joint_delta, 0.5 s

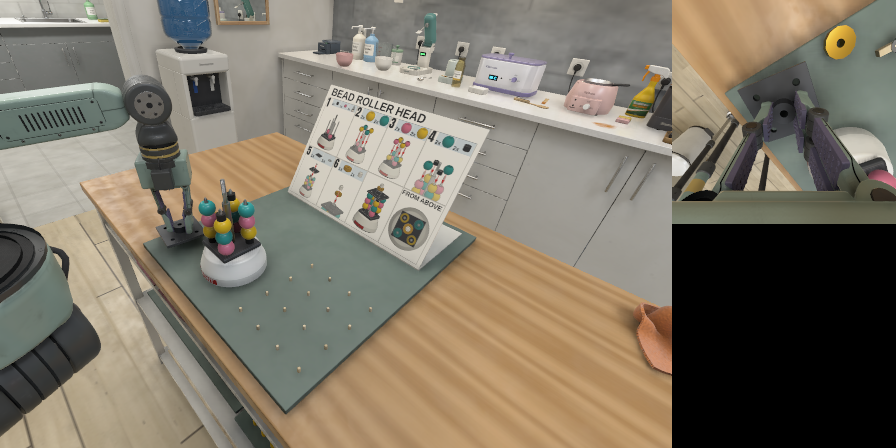R joints -101 104 75 123 70 94 -76, 535 227 61, 0 0 -100, 78 -63 1, 23. Torso joints 603. Base. Camera 241 -349 470, 69 44 -57, 57 -82 6

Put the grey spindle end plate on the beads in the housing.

R534581383434379578466491 T499 B500500500
